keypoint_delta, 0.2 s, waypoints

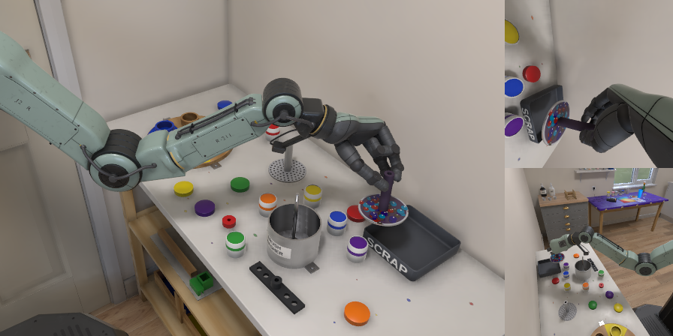R 273 603 747, 59 59 -55, 68 0 73, 12, tips 20 40 148, 31 72 150, 8 71 150, -14 52 67. Base. Camera 796, 1 61 79, 100 -2 0

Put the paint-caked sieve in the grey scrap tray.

R538525504505498505490498487t501511497i499494498m499494497r500500500 B500500500
